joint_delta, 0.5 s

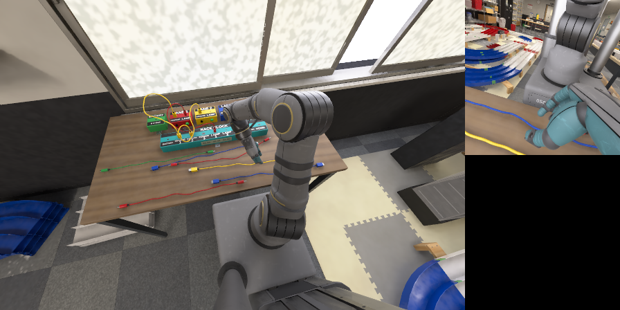R joints 19 25 30 112 -20 96 -139, 304 -41 75, -12 -51 -85, -98 18 3, 15, tips 13 20 105, 13 59 105, 6 36 62. Torso joints 467. Base. Camera 7 144 625, 52 -11 -85, -21 -98 0

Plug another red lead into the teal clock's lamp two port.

R355643455444180517556500t500500500i500500500m500500500 B500500500
